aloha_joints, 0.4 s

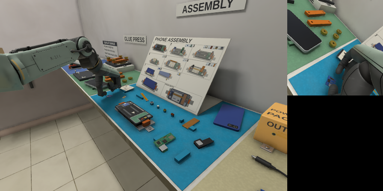R joints -50 4 91 -9 -59 15, 426 405 14, 0 0 -100, 79 61 0, 16, tips 22 31 129, 23 82 130, 8 52 90, -13 48 80. Torso joints 782. Camera 374 -263 301, 29 86 -43, 94 -34 -4
[-0.879, 0.069, 1.590, -0.156, -1.032, 0.259, 0.14, 0.022, 0.031, 0.129, 0.023, 0.082, 0.130, 0.008, 0.052, 0.090, -0.013, 0.048, 0.080, 0.782]

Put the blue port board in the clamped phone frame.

[-0.879, 0.071, 1.538, -0.161, -0.981, 0.269, 0.14, 0.022, 0.031, 0.129, 0.023, 0.082, 0.130, 0.008, 0.053, 0.090, -0.013, 0.048, 0.079, 0.782]
